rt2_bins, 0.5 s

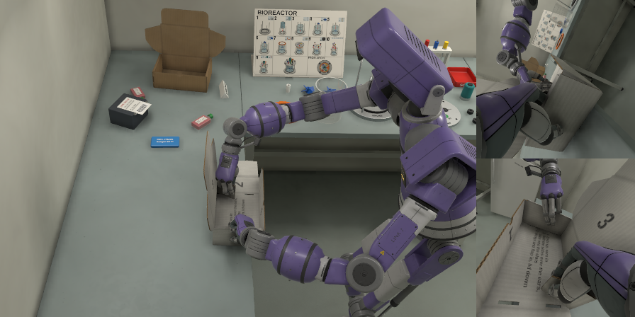R 554 -141 843, -9 0 -100, 39 92 -3, 0, tips 14 38 124, 21 50 125, 8 49 124, -10 44 55. L 552 65 846, 48 -25 -84, 14 97 -21, 4, tips 16 -41 123, 23 -60 123, 7 -60 125, -11 -44 57. Base. Camera 624 1122 2137, -5 -74 -67, -100 3 4

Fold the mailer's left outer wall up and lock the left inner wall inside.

0 128 128 128 128 128 128 255 128 128 128 128 128 128 128 128 128 128 128 128 128 127 117 174 124 155 255 129 125 127 128 130 128 127 130 127 128 128 127 128 128 128
